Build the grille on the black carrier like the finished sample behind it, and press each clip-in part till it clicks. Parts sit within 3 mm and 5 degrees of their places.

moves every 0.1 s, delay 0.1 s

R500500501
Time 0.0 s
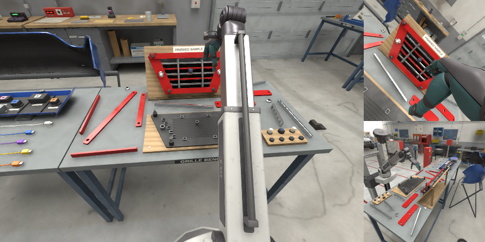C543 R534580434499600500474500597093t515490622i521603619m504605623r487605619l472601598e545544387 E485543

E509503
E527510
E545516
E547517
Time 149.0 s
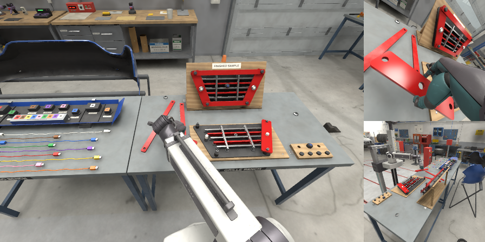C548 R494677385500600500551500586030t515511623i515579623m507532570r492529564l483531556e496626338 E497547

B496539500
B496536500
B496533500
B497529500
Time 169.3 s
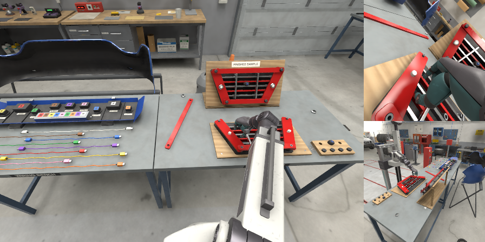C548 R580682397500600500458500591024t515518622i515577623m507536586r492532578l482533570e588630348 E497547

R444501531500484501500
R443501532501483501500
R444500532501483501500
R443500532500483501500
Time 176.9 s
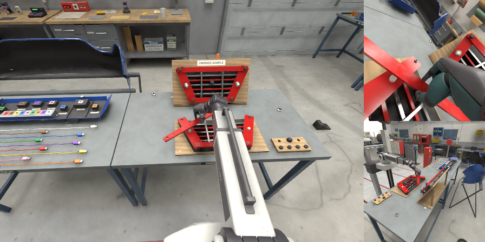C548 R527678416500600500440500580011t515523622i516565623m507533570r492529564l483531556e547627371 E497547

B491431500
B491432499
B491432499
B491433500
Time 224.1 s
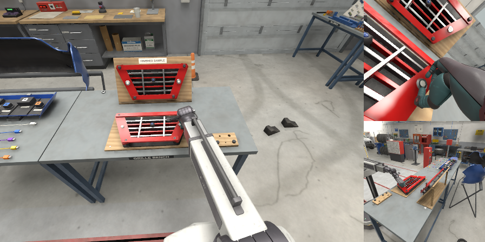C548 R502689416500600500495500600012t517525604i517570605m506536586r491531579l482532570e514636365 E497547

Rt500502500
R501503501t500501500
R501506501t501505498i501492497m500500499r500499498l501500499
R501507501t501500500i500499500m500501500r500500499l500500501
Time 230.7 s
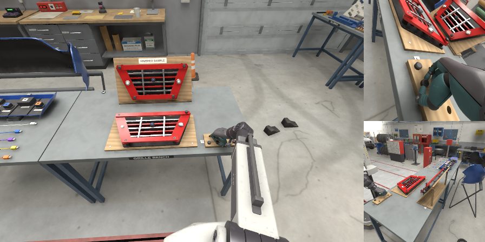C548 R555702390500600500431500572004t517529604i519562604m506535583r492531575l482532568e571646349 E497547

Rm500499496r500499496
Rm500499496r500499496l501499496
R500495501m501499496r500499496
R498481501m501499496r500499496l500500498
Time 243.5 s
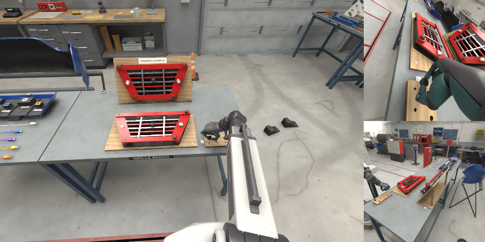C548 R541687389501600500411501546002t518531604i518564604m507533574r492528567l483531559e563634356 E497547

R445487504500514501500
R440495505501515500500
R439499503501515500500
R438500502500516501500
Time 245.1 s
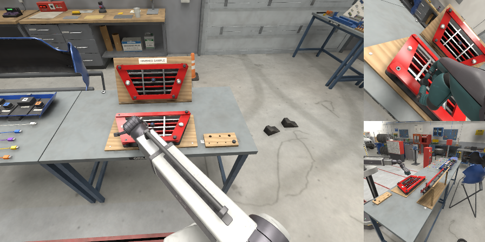C548 R439680386501600499480501598002t517531604i519563604m507533572r492529566l483531558e465628342 E497547

R467505500500508501500
R483512500500504501500
R494513500500502500500
hold
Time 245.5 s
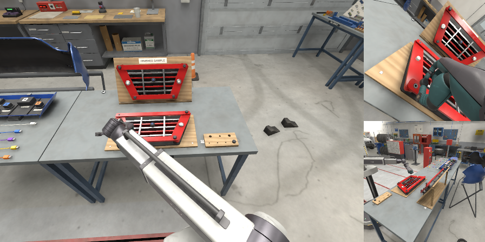C548 R424683385500600500494500600002t517531604i519563604m507533572r492529566l483531558e449630342 E497547

hold
hold
hold
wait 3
R501503502
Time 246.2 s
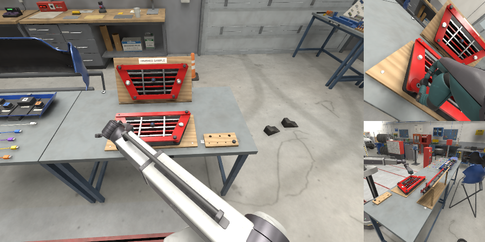C548 R423684385500600500494500600002t517531604i519563604m507533572r492529566l483531558e448632342 E497547

R501506502
R501505501
R501503501
R501503501
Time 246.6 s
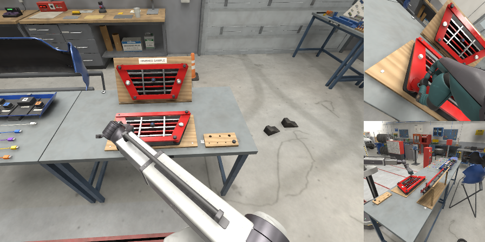C548 R423686385500600500494500600002t517531604i519563604m507533572r492529566l483531558e448633342 E497547

R501504501
R501504501
R501504501
hold
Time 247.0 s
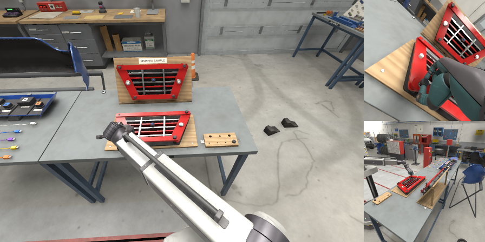C548 R423687385500600500494500600002t517531604i519563604m507533572r492529566l483531558e448634342 E497547

hold
hold
hold
R501501501
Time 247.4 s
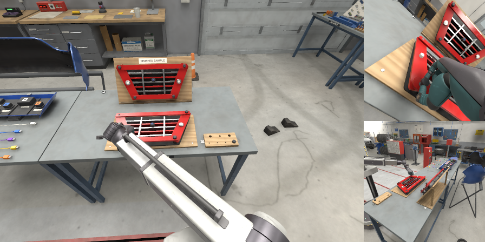C548 R423688385500600500494500600002t517531604i519563604m507533572r492529566l483531558e448635342 E497547

R501503501
R501504501t500501500i500499500r500500499
R501503501t500499500i500501500r500500499l500500499
R501502501r499500500l499500500
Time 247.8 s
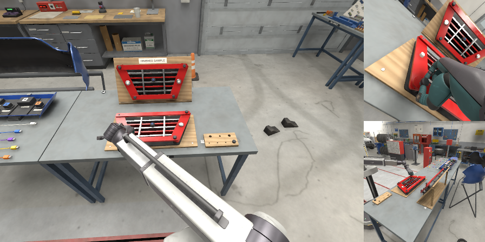C548 R423689385500600500494500600002t517531604i519563604m507533572r492529566l483531558e448636342 E497547

Rt500499500r499500500l500500501
Rt500499500i500501500r501500500l501500501
Rt500496500i500503500r501500500l501500500
Rt500496499
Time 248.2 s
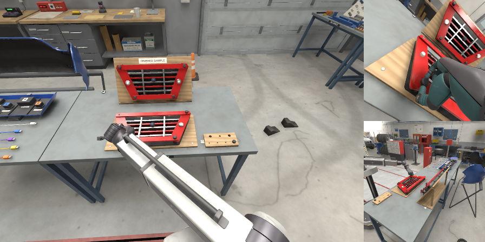C548 R423690385500600500494500600004t518529605i519565604m507533572r492529566l482531558e448637342 E497547

Ri500503500m500500502r499500501l500500501
R500499501t499500500i499502501m500501508r499501504l500500506
R501496501t500501500m500502509r499501506l500501505
R501493501m500503509r499501506l500501508
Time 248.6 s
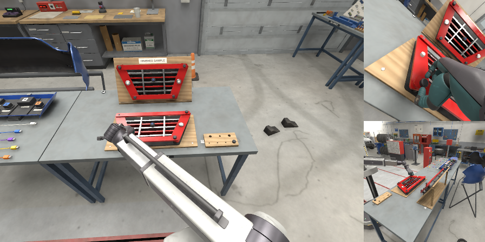C548 R423690385500600500494500600010t517526604i518568605m507533575r492529568l483531560e448636342 E497547

R501492501m500503507r499502504l500501505
R501494501t500502500i500498500m500502505r500501506l500501507
R501496501t500505500i500495499
Rr500500502
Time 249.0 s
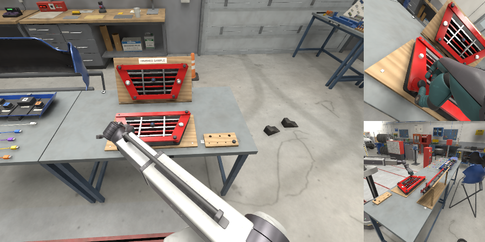C548 R423687386500600500494500600010t517527604i518569605m507536586r491531576l482532567e448634342 E497547

Ri501495499
Rt500502500i501495499
Ri501495499
Rt500502500i500496499
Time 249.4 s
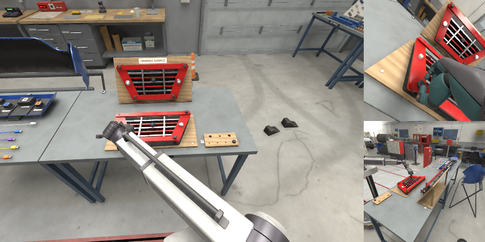C548 R423686386500600500494500600003t517532604i518562604m507536586r491532579l482532570e448634342 E497547

Rt500503500i500496499
Rt500504500i500496499
R501502501t500504500i500496499
R501505501t500504500i500496499
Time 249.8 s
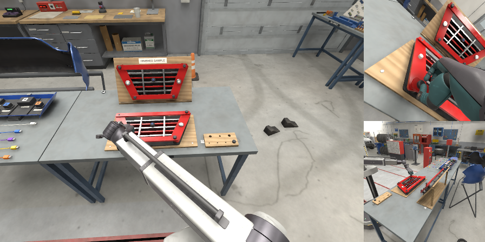C548 R423686386500600500494500600000t517535604i519557603m507536586r491532579l482532570e448634342 E497547

R501506501t500503500i500497500
R501508501t500503501i500498500
R501510502t500503501
R501512502t501503502
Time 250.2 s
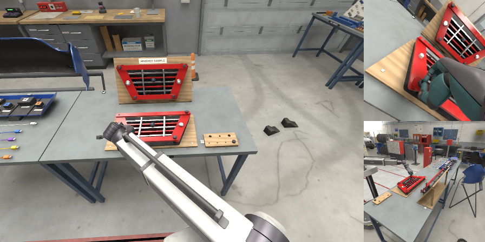C547 R423688386500600500494500600000t517538602i520553602m507536586r491532579l482532570e448635343 E497547

R501514502t501503502
R501515502
R500515502
Rt501502504
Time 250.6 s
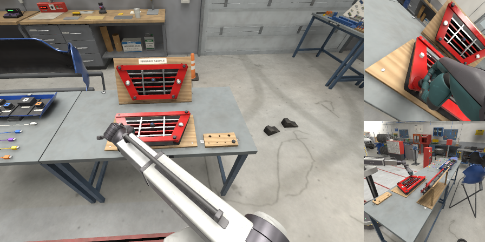C547 R423689386499600500494500600000t517541600i520552600m507536587r491532579l482532570e447636343 E497547

hold
hold
R501500502t501495505i498509505
R505485502t501490506i497514506
R521472502500499499500t501485504i497519505
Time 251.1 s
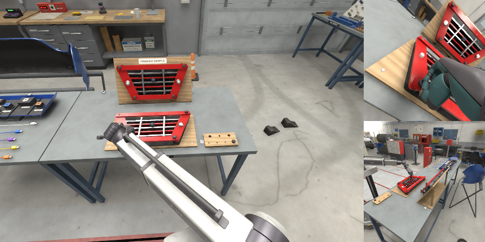C547 R423688386499600499494500600000t517541602i520554601m507536587r491532579l482532570e447635343 E497547

R540468501500498500500t500488502i498512502
R555481502500497500500t499493499i499506500
R562498503500496500500i500501499
R563506505500496500500
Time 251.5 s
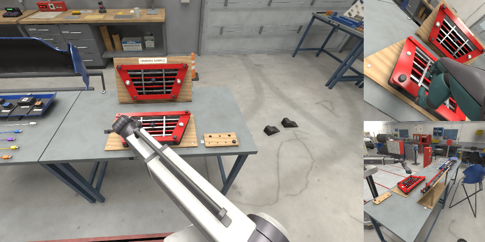C548 R439677386500600499491500600013t517526605i517571606m507536587r491532579l482532570e463626341 E497547

R563507506500496499500
R563507507500496499500
R563507510500496500500
R562507513500496500500
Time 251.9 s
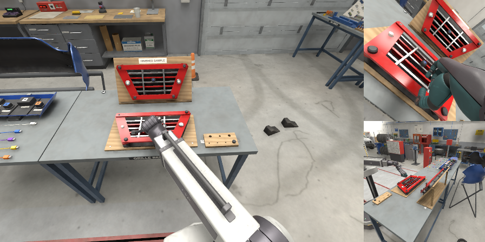C548 R466680388500600500485500599014t517525604i517571605m507536587r491532579l482532570e488628341 E497547

R562507515500496499500
R562506516500496499500
R563506515500496499500
R562507513500497499500
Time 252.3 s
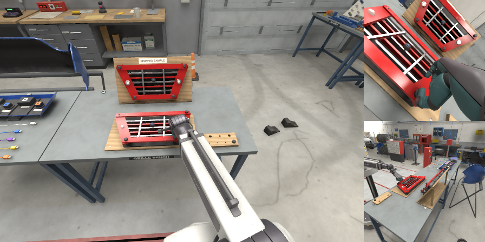C548 R493683394499600500478500598014t517525604i517571605m507536587r491532579l482532570e512630345 E497547

R563507511500497499500
R563506507500496499500
R564506504500496500500
R563506501500497500500
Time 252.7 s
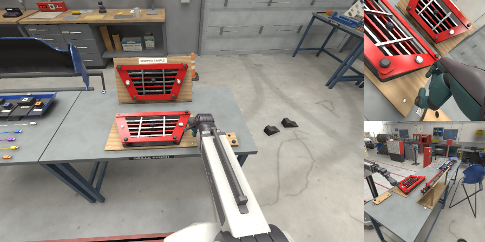C548 R520686399500600500472500596014t517525604i517571605m507536587r491532579l482532570e535633349 E497547

R563506498500497499500
R562507494499496499500
R561507490499496499500
R561507486500496499500
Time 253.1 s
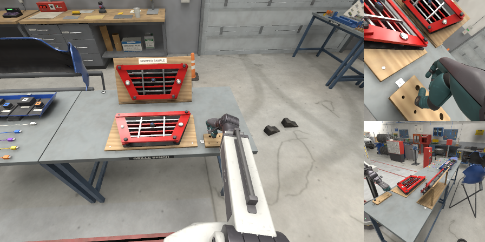C548 R548688398499600500467500594014t517525604i517571605m507536587r491532579l482532570e558635349 E497547

R558506485500496499500
R551507490499497499500
R542508496499497499500
R527513500
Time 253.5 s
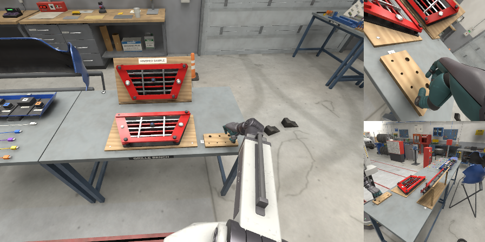C548 R573691392499600500462499592014t517525604i517571605m507536587r491532579l482532570e579637345 E497547

R514516501
R505511501
hold
hold
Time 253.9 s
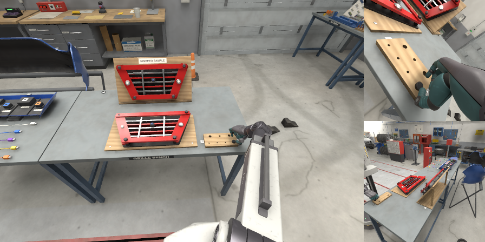C548 R581696392500600500460500592014t517525604i517571605m507536587r491532579l482532570e586641346 E497547

hold
hold
hold
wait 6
R500507499
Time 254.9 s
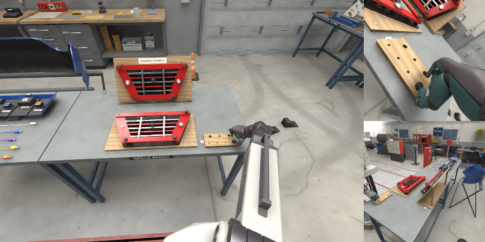C548 R581696392500600500460500592014t517525604i517571605m507536587r491532579l482532570e585641346 E497547

R501513498500499500500
R501513498
R500511499
R500507500
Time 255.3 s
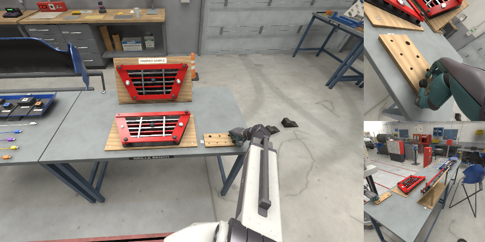C548 R581701391500600500460500591014t517525604i517571605m507536587r491532579l482532570e586645345 E497547

Ri500500501
R500503501t501504500i500498501
Rt501505500i500497501
Ri500497501
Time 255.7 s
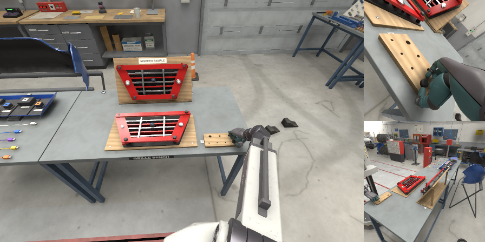C548 R581702391500600500460500592012t517527604i517570604m507536587r491532579l482532570e586646345 E497547

Ri500497501
Ri500497501
Rt500497500i501497501
Ri501496501
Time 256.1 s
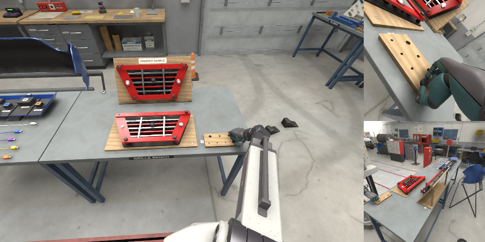C548 R581701391500600500460500592008t518529604i518568604m507536587r491532579l482532570e586646345 E497547

hold
Ri500496501
Ri500496501
Ri500496500
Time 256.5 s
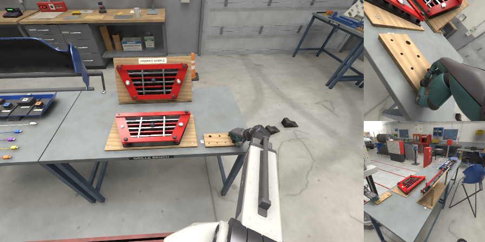C548 R581702391500600500460500592009t517527604i518564604m507536587r491532579l482532570e586646345 E497547

Ri500496500
Rt500501500i500500501
Rt500503499i500498500m500499498r500499497l500500499
Rt500505499i500497499m500498496r500499496l501499496
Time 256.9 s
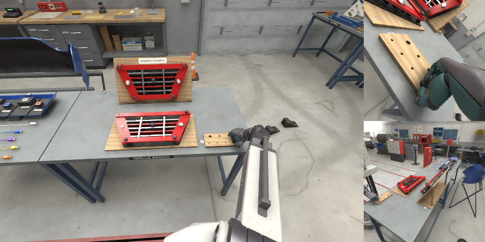C548 R581702391500600500460500592007t517527604i519562604m507536587r491532579l482532570e586646345 E497547

Rm500498496r500499496
Rm500498496r500499496l502499496
Ri501496499m500498496r500499496l501499496
Rm500499496r500499496l501499496
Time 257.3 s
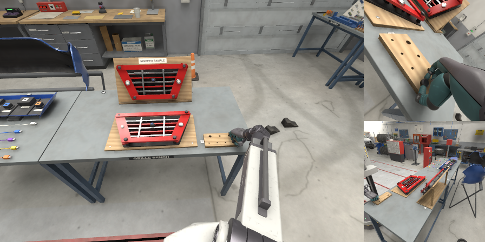C548 R581702391500600500460500591003t518530604i518562604m507534582r492530574l483531565e586646345 E497547

Rm500499496r500499496l501500496
Rm500499496r500499496
R501496501500501500500m500499496r500499496l500500498
R502485502500502500500
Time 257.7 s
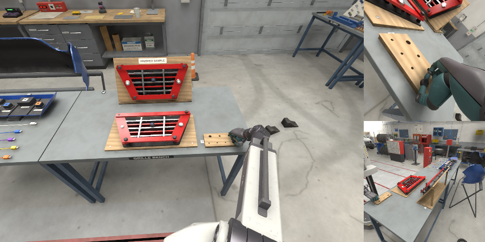C548 R581701391500600500460500592003t518530604i519562604m507532576r492529570l484531560e586646345 E497547

R507474505500507500500m500500498r500500497
R514468510500514500500t500500499i500497499m500501500r500501498l501500501
R518469512500518500500m500501502r500501500l501501503
R517475512500517500500i500496498
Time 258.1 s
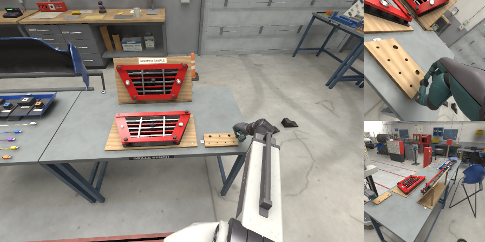C548 R585690394500600500474500597003t518529604i519562605m507533575r492529568l483531560e586638345 E497547

R513481510501514500500m500501502r500500501l500500503
R510485508501510499500t500502499i501496498r500500499
R506491505500506499500t500501499
R503497503500503500500t499501499r500500499
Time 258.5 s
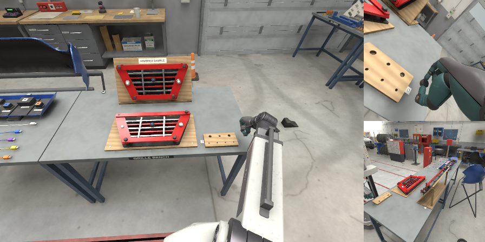C548 R590682398500600501493499600004t518529604i518562604m507534577r492529570l483531562e586630347 E497547

R501500501m500500501
hold
hold
B500501500
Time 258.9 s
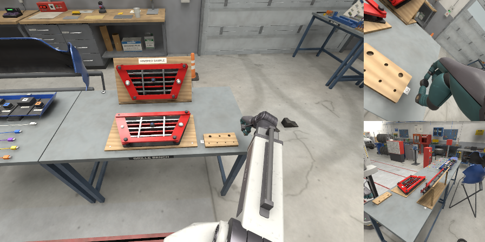C548 R591681398500600501495499600004t517529604i519562604m507534578r492530570l483531562e586630347 E497547

B501505500
B503511500
B505517500
B506522500
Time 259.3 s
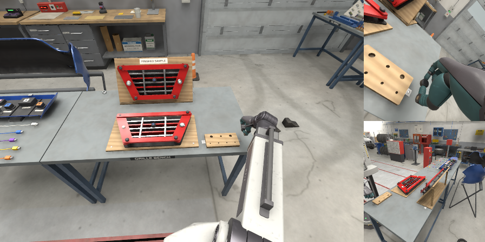C548 R591681398500600501494499600004t517529604i519562604m507533578r492530570l483531562e587630347 E497547

B507528500
B509533500
B510538500
B511543500
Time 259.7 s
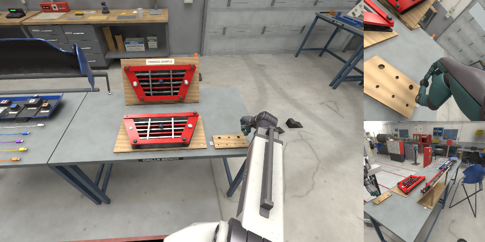C548 R591681398500600501494499600004t517529604i519562604m507533578r492530570l483531562e588630347 E497547

R499500501 B513548500
B514551500
B515555499
B515558499
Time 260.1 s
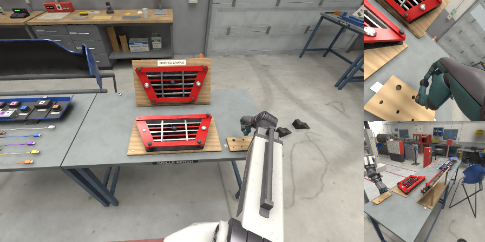C548 R591681398500600501494499600004t517529604i519562604m507533578r492530570l483531562e589630347 E497547

B516562500
B517564500
B518567500
B518569500
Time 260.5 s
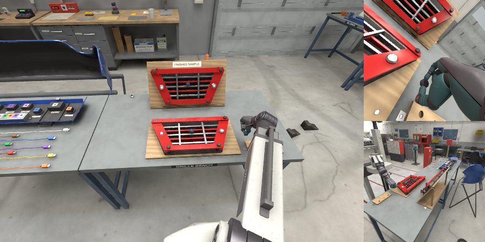C548 R591681398500600501494499600004t517529604i519562604m507533578r492530570l483531562e590630347 E497547

B518569500
B519570499
B519570499
B518569500
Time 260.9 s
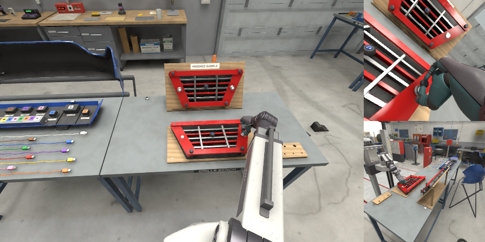C548 R591681398500600501494499600004t517529604i519562604m507533578r492530570l483531562e590630346 E497547

B518569500
B518568500
B518567500
B517564500
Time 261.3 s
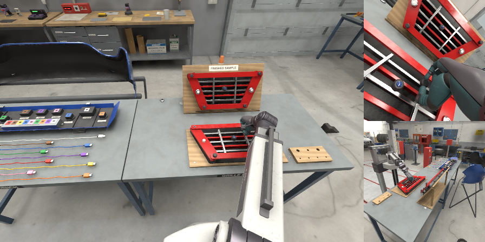C548 R591681398500600501494499600004t517529604i519562604m507533578r492530570l483531562e590629346 E497547

B517562499
B516559499
B515556500
B513552500
